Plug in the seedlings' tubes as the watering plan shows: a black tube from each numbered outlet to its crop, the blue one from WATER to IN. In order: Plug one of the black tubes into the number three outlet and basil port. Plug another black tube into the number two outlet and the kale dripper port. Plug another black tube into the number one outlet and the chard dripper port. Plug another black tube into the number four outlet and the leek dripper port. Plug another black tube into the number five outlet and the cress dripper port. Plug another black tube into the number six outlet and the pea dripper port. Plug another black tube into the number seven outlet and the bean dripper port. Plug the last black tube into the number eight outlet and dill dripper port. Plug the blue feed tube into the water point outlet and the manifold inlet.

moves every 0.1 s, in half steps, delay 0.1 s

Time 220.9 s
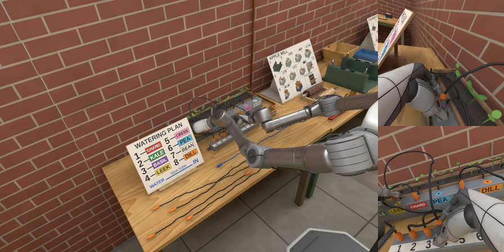C537 R536737540428565477473504596002t518538622i519563624m507549567r489547559e667692512 L483727543471565570591495542002t517463623i519438624m507451568r489453559e557698438

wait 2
L502500497
R501500498503500500500 L501502496500502503500
R500504500504498498500 L501504496499504504500
R500506500 L499506494499504504500
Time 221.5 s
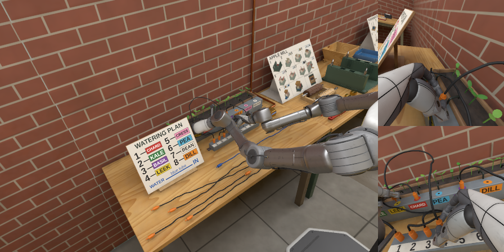C537 R536737540428566477473503596002t518538622i519563624m507549567r489547559e666692512 L483727542471565570591497541002t517463623i519438624m507451568r489453559e557699437

R500506500503498500500 L499506494500502503500
R500506500 L501506496
R501506498 L502506497502500501500
R504506498 L504506498
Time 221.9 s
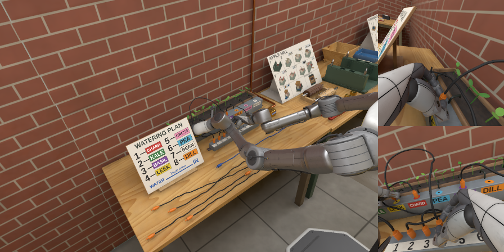C537 R536739541429566478472502596002t518538622i519563624m507549567r489547559e666693511 L482729542471564571592498540002t517463623i519438624m507451568r489453559e557699436

R504506498 L503504500
R501504498 L501502498
hold
Lt501486495i502513494r500500501
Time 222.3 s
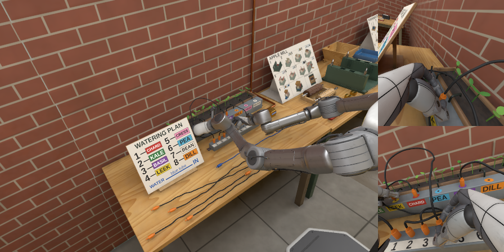C537 R536740541428566478472502596002t518538622i519563624m507549567r489547559e665694510 L482730542470564571592498540002t517463623i519438624m507451568r489453559e557699436

Lt502484494i503515492
Lt502482493i504517491
Lt502480491i504519489
Rt501512495i502488494m500500501r500500501 Lt502477490i504521488
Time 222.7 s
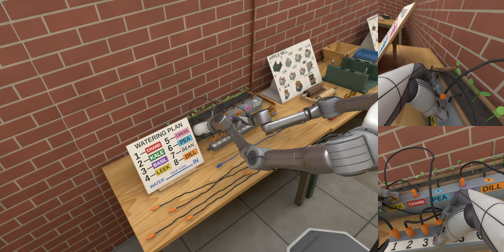C537 R536740541428566478472502596002t518538622i519563624m507549567r489547559e665694510 L482730542471564571592498540002t517463623i519439624m507451568r489453560e557699436

Rt502515494i503486492 L502500497t503475489i505522486
R501504498t502517493i504483491 L502504497t503475489
R501510498t501512496i502488495 L501510498t503475489
R501514498t501512496 L501514498t503475489
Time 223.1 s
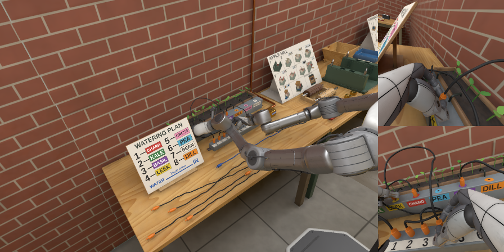C537 R536741541428566478472502596002t518538622i519563624m507549568r489547560e665694510 L482731542470564571592498540002t517463623i519439624m507451568r489453560e557699437

R501516498t502515495i503486493 L501518498t503475489
R501516498t502517493i504483491 L501518498t503475489
R501520498t502519492i504481490 L501522498t503475489
R500524500t502521491i504479488 L501526498t503475489
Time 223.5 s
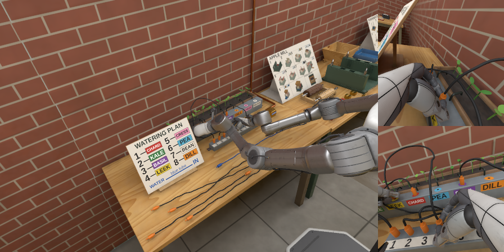C537 R536742541428566478472502596002t518538622i519563624m507549568r489547560e665695509 L483732542470563571592498540002t517463622i519439624m507451568r489453560e557699437

R500524500t503523490i505478487 L500528497t503475489
R500520497t503523490 Lt503476489
Rt503523490 Lt503476489
Rt503523490 Lt503476490
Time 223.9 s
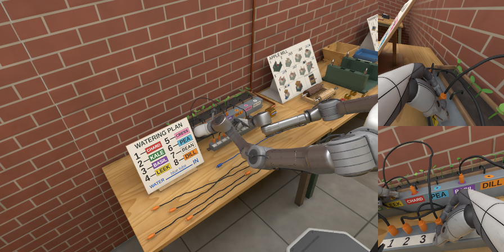C537 R536744541428566478472502596001t518538622i519563623m507549568r489547560e664696508 L482733542470563571592498540002t517463622i519438624m507451568r489453560e558699437

Rt503523490 Lt503476490
Rt503523490 Lt503476490
Rt503523490 Lt503476490
Rt503523490 Lt503476490
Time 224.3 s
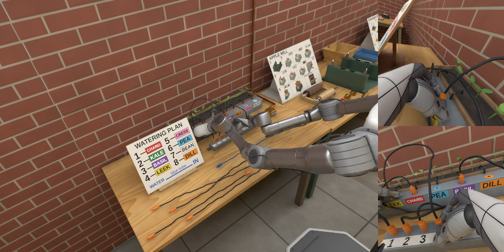C537 R536744541428566478472502596001t518538622i519563623m507549568r489547560e664696508 L482733542470563571592498540002t517463622i519438624m507451568r489453560e558699437

Rt503523490 Lt503476490
Rt503523490 Lt503476490
R500512497t503523490 L501516498t503476490
R500502497t503523490 L501506498t503476490
R500496497t501515494i503485492 L502498497t502477490i504522487
R500496497t500504499i500496499 L502496497t501485494i502513492m500501504r500501503
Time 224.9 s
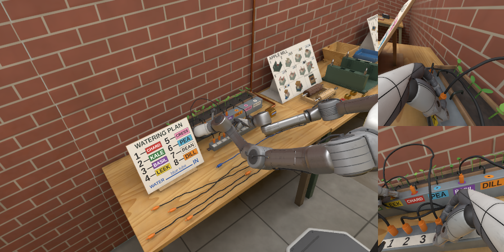C537 R536744541429566478472502596001t518538622i519563623m507549568r489547560e664696508 L482733542471564571592498540002t517463622i519438624m507451568r489453560e558699437

Rt500499500i500501500 Lt500498498i500499498m500502508r500501506
Lt499505500i499492500m500501507r500503509
Rt500499500i500501500 Lt499507500i499491501r500502508
Rt500499500i500501500 Lt499507501i499492501m500500502
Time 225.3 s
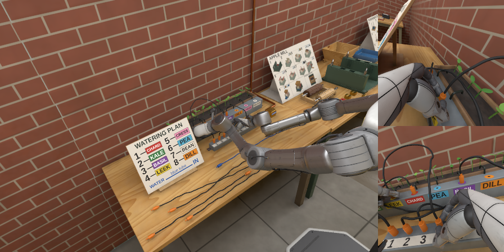C537 R536743541429566478472502596004t517536622i519564624m507549568r489547560e665696509 L483733542471564571592498540008t517467622i518432623m507453575r489456569e558700437

Rt499496500i499503500 Lt499503500i499494500m500500502
Rt499494500i499507500m500499504r500498504 Lm500500505
Rt499496500m500498508r500499506 Lt500499500
Ri500503500m500498508r500499506
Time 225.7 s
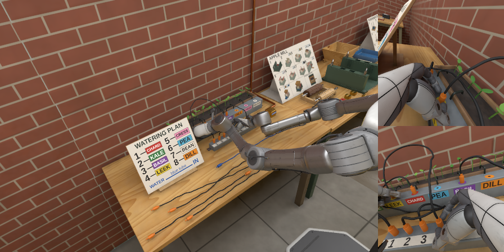C537 R536743540428566478472502596011t517532622i518569624m507548570r489545563e665696508 L483733542471564571592498540014t516470622i517427623m507453579r489456571e558700437

Rm500500506r500499503 Li500501500
Ri500499500m500500504r500500503
R503498500m500500503r500499504 L501496498i500502501
R507496500m500500502r500499504 L502492497
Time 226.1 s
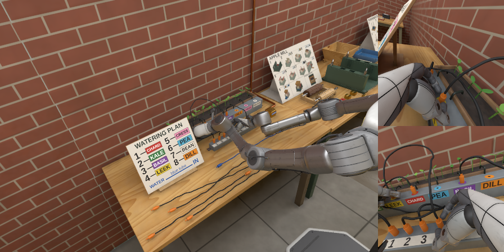C537 R536743541429566478472502596011t516531622i518571624m507547579r489544569e665696508 L482733542471564571592498540013t516469622i518428624m507453580r489456571e558700437

R510492503r500499505e504490508 L504486495
R518488503 L503478492i500501500
R525484506m500500501r500500501 L507472488
R532478507r500500499 L514468478
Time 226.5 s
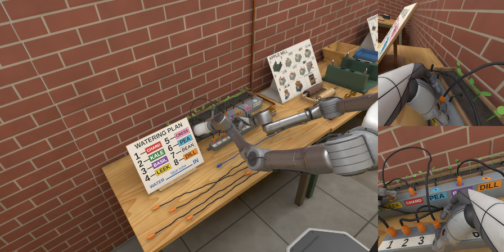C537 R539741542428566478472502596011t516531622i518571624m507547580r489543573e669694511 L483729541471564571592498540012t516469622i518429624m507453580r489456571e557701435

R537470510r500500498 L520466470i500501499
R538460509 L526464465e497524470
R536448509 L528462463e488520469
R531436508e530456537 L524452468e488510479
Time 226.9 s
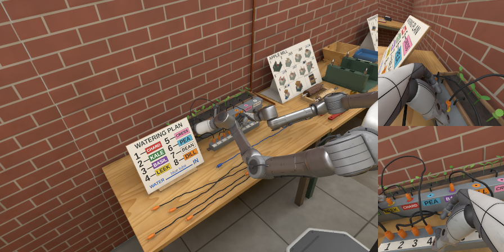C537 R547733544428566478472502596011t516531622i518571624m507547580r489543571e678690517 L488721534470564571592498540012t516469622i518430623m507453580r489456571e556707427

R524426505e522448537 L517440478
R518418503e516444535 L507424490
R512416504e512444531 L502416501
R509426502e506450525 L500420507
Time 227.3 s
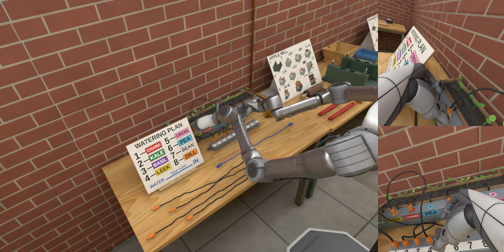C537 R551717546428566478472502596011t516531622i518571624m507547580r489543571e683679525 L490706531471564571592498540012t516469622i518430623m507453580r489456571e554705428

R506440499e502460517 L498434506
R504458498e499472512 L498452503
R501474498 L499470502
R501488498 L500486500
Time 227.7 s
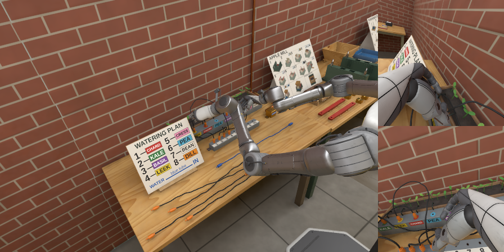C537 R552708546428566478472502596011t516531622i518571624m507547580r489543571e684674527 L489697533471564571592498540012t516469622i518430623m507453580r489456571e553701431

R501494498
hold
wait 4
L503498500
hold
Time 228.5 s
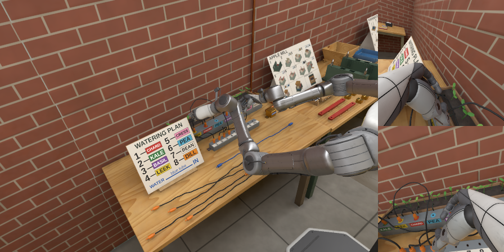C537 R552707546428566478472502596011t516531622i518571624m507547580r489543571e684672528 L489696533471564571592498540012t516469622i518430623m507453580r489456571e552701431

hold
hold
R501488498501500498500 L501486498496502502500
R501478498502500494500 L501470498493506502500
R502462501504500488500 L501448498488508503500
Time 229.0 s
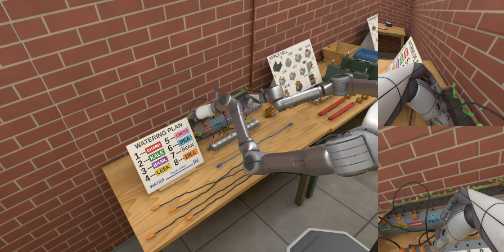C537 R552706546429567478472502596011t516531622i518571624m507547580r489543571e684670529 L489694533471565570592499539012t516469622i518430623m507453580r489456571e552699432

R502446504506498485500 L501432496481510506500
R502426504507498480500e478408519 L499416494475514506500
R502414504508498476500e468392516 L497410490472518507500
R501404506510498473500e466386509 L492420477471520508500
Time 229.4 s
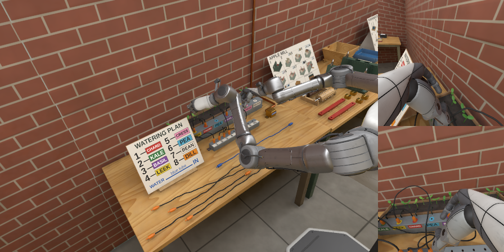C537 R552694547438576480471501596011t516531622i518571624m507547580r489543571e680653532 L489679533474574562595508530012t516469622i518430623m507453580r489456571e546689436

R500404503510498470500 L487444460468520509500
R500406500510498470500 L480476440468520509500
R499416494510498470500 L475500424468520509500e456502449
R500440483510498470500 L471522413470520507500e455516431
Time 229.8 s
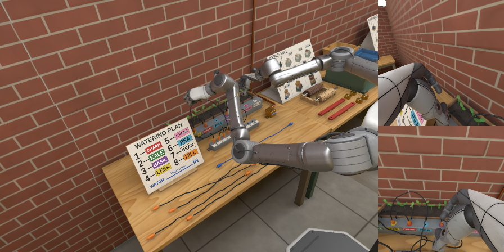C537 R553675548455588486470500595011t516531622i518571624m507547580r489543571e673631531 L486671522477585547597520512012t516469622i518430623m507453580r489456571e537687430

R499464472512498471500 L468532406470520507500e458522423
R500494457512498471500 L468538403470520507500e463524420
R500518447510498473500 L468536403468518509500e465520416
R500540437510498473500 L468536403468518509500e467514415
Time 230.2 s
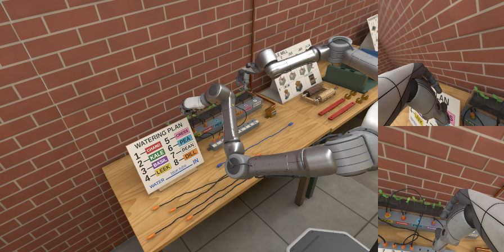C537 R553670542475596492469499595011t516531622i518571624m507547580r489543571e664622528 L478678501477593530596526492012t516469622i518430623m507453580r489456571e529692412

R500554430509498472500 L469536404468520509500e470512410
R499558424509498472500 L469536404470520507500e473508410
R501560426510498473500 L471538406470518507500e477504410
R506564429510498473500 L471540406468518509500
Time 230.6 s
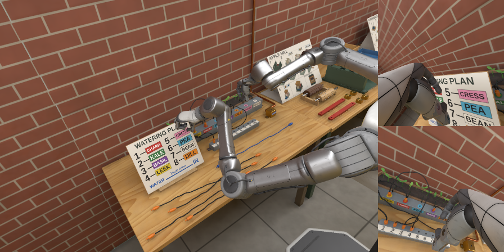C537 R554680529492600498468499595011t516531622i518571624m507547580r489543571e655623523 L472686483474596514592529474012t516469622i518430623m507453580r489456571e524694397

R508564436509498472500 L473544410468520509500
R512566441510498470500 L473550412470520507500
R515568446510498470500e443522459 L475556416470518507500
R522572454510498470500 L476562419468518509500
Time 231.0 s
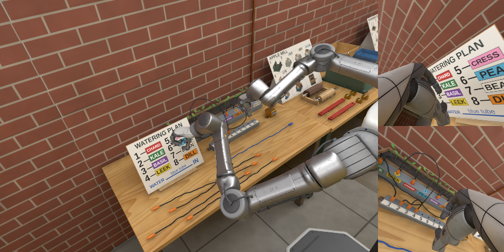C537 R556697514516598507466499594011t516531622i518571624m507547580r489543571e639628514 L464698460468595494584526453012t516469622i518430623m507453580r489456571e521694371

R526574459512498471500 L476568422468520509500
R529576462511498468500 L478570423470520507500
R529576462511498468500 L478570423471520508500e505484424
R529578462511498468500 L476570422470520510500
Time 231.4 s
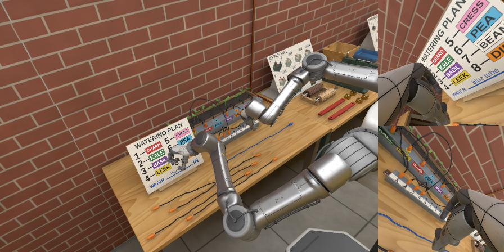C537 R562713505538591515464499593011t516531622i518571624m507547580r489543571e629637506 L458713443460589478575517436012t516469622i518430623m507453580r489456571e522692353

R528576463512498471500e455550446 L478570423470518510500
R525572466509498474500 L480570427472518507500
R522564471508498479500 L482566434475516506500
R518554479508498483500e480562463 L485556446480512507500
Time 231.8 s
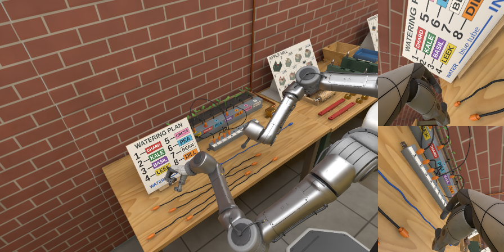C537 R568729498556580522463500593011t516531622i518571624m507547580r489543571e622647496 L452728426451580465564506423012t516469622i518430623m507453580r489456571e524689340

R514542485505498486500e495562474 L490546463484510505500
R512530491e498550483 L497532478490506503500
R508518496501500498500e500534490 L498518489
R504508498e498520493 L504508495
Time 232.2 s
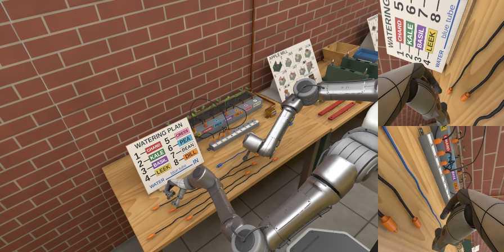C537 R570736496562574525462500593011t516531622i518571624m507547580r489543571e621656493 L450736419446574461559500419012t516469622i518430623m507453580r489456571e526689338

R503500500500500500500e499508494 L504500498500500500500
hold
hold
hold
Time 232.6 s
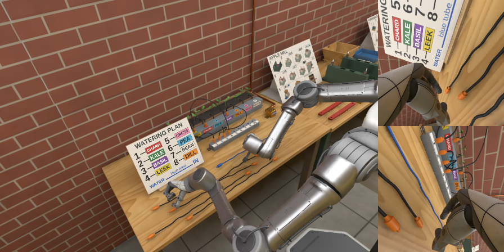C537 R570738496562574525462500593011t516531622i518571624m507547580r489543571e622658492 L450738418446574460559500419012t516469622i518430623m507453580r489456571e526690337

hold
L502496501
hold
hold
L503496500
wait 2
R503506500 L503504500
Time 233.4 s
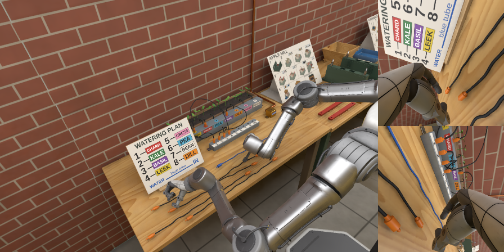C537 R570738496562574525462500593011t516531622i518571624m507547580r489543571e622658492 L450738418446574461559500419012t516469622i518430623m507453580r489456571e526690338

R504514498502500501500e499528492 L503514500502500501500
R504526498504500501500e508544489 L503526500503500502500
R503536500506500502500 L504534498506500502500
R503542500 L504538498
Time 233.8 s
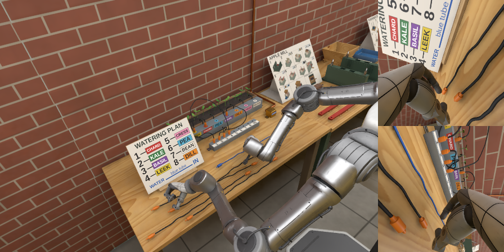C537 R570743496562574527462498593011t516531622i518571624m507547580r489543571e623665490 L450743419445575462559503419012t516469622i518430623m507453580r489456571e528693338

R504540498503498502500e503538482 L504540498503500502500
R504532498e506540485 L503532500
R504526501e508536486 L503524500
R504518501 L503516500
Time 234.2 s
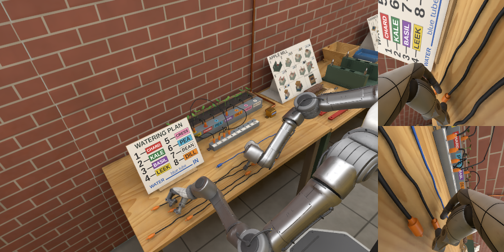C537 R570750496561574528462496592011t516531622i518571624m507547580r489543571e623671488 L450750418445575463559504420012t516469622i518430623m507453580r489456571e531697339

R504512498 L503512500
R504506498 L503506500
R503502500 L503500500
Rt500501500i500498500 L503500500t500498500i500501500
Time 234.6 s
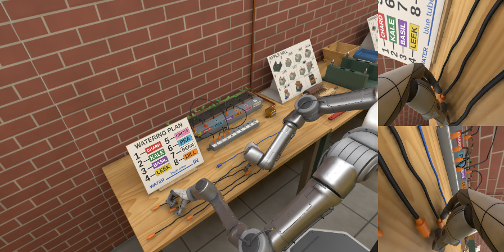C537 R570753496561574528462496592011t517531622i518571624m507547580r489543571e624674487 L450753418445575463559504420012t516469622i518430623m507453580r489456571e532699340

Rt501504500i501495500 Lt501495500i501505500
Ri501495500
Ri501494500 Lt501495500i501505500
Rt501504500i501494499 Lt501495500i500505500
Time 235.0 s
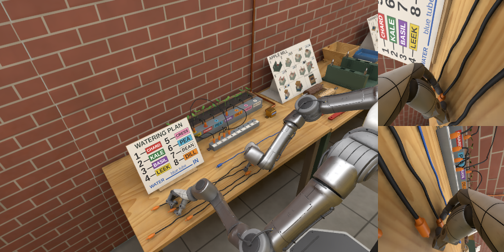C537 R570753496561574529462496592006t517535622i518567624m507547580r489543571e624674487 L450753418445575463559504420006t517466622i519434624m507453580r489456571e532699340

Rt501504500i501494499 Lt501495500
R502502497500500500500t501504500i501494499 Lt500499500i500501500
Rt500503499i500496498 Lt501491497i502508496m500500498r500500499
Rt501511496i502487494m500500497r500500498 Lt501483493i503516491m500500496r500500497
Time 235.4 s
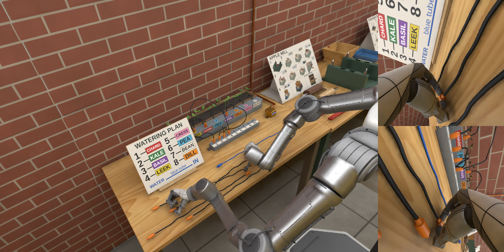C537 R570753496561574529462495592003t517537622i519565624m507547580r489543571e624674486 L450753419445575463559504419004t517465622i519436624m507453580r489456571e532699340

Rt502519492i504480488r500500497 Lt502477490i504521487
Rt502521491i505479488m500500496r500500497 Lt502479491m500500497r500500497
Rt502522491i504479488m500500497r500500497 Lt502479492i505521488m500500497r500500497
Rt502522491m500500497r500500497 Lt502479492m500500497r500500497
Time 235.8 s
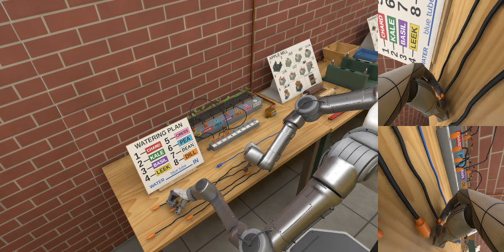C537 R570753496561574529462496592001t518538622i519563623m507547576r489544568e624674486 L450753419445575463559504420001t518462621i519437623m507453575r489456567e532699340

Rt502522491m500500497r500500497 Lt502479491m500500497r500499497
Rt502522490m500500497r500501497 Lt502479491m500500497r500499497
R503500500t502522490m500500497r500501497 Lt502479491m500500497r500499497
R503498500t502522490m500500497r500501497 L503496500t502479491i505521487m500500497r500499497
R500494500t502522490m500500497r500501497 L504492501t502479491m500500497
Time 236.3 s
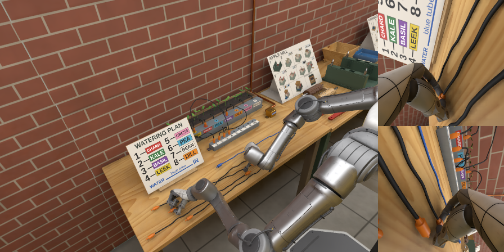C537 R570753496561574529462496592001t518538622i519563623m507547572r489545563e624674487 L450753419445575463559504420001t518462622i519437623m507453571r489455563e532699340

R499488502t502522490m500501497 L506486502t501481493i504520489m500499497r500499498
R498482506499500502500t502520492i503481490r500501498 L508480503503498500500t501487495i503515492r500499498
R498480516499502504500t501514495i502487494m500501498r500501499 L509476504506496499500t500492497i502510495m500499498r500499498
R495480524497502508500t501509497i501491496m500501498r500501499 L514474508506492499500t500492497r500499499
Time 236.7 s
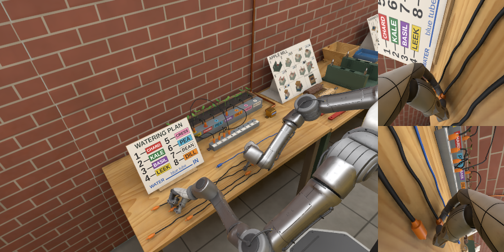C537 R570751496560574528462496592001t518538622i520563623m507548568r489545561e624673487 L451751419445575464560505420001t518462622i519437624m507452568r489454560e531698339

R492478531496502509500t501509497m500501499 L516472512507488500500t500491497m500499500
R490474533494502511500t501510497 L520472517510486500500t500491497
R489464534494504515500t501510497 L522470521514484498500t500491497r500500501
R489454534493506520500 L525468524514480498500t500491497
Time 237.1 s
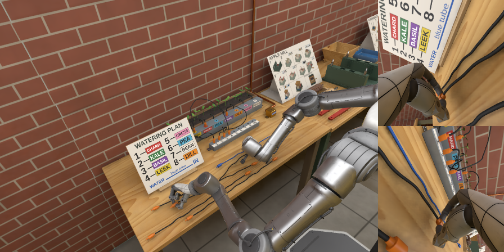C537 R567746503555580525464496593002t518538622i519563623m507549567r489546560e627668495 L454745422449578465567510426003t518463622i519437623m507451567r489453559e532700342

R490450533490506523500e520464543 L528470526517476498500t500491497e503520532
R490446533489506524500 L531472528520474497500t500490497i502511495
R491436526488506526500 L530472530520474497500t500491497i502510495
R494430518487506528500 L532474531520472497500t500489496i502512494
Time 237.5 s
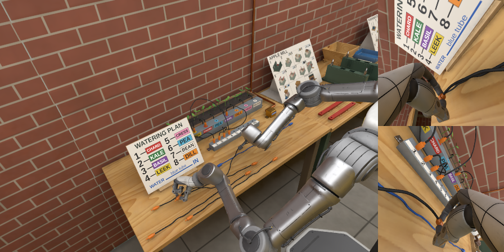C537 R564737509543588518468497595002t518538622i519563623m507549567r489546560e631662502 L459740427456583467577517439003t518463622i519437623m507451567r489453560e533704346

R499424512487506528500t501511495i501490495m500500501 L533474532522472497500t501486495i503514492
R505422506488508526500t501514494i502488494e539466542 L533474532522472497500t500484494i503516491
R516426505488508526500t502516494i503486493e543470542 L533474532520472497500t501485495
R525434506489506524500t502518492i503483491e549478542 L532476531520472497500t501484494
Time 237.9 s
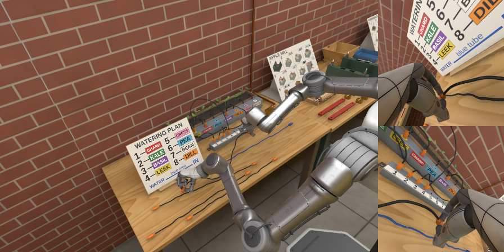C537 R562721512525597507473500596002t518538622i519563623m507549568r489546560e640655513 L466735435464590473588523459002t518462622i519437623m507451567r489453560e537710356

R536442512489506522500t502520491i503481490 L532474531522470497500t501482493i504518489
R548450516488506519500t503522490i504479488 L533474532522470497500t501480492i504520488
R558458519491504516500t502522490 L533474532520472497500t501479491i504521487
R566466522494504515500t503522490 L533476530520474497500t501479491
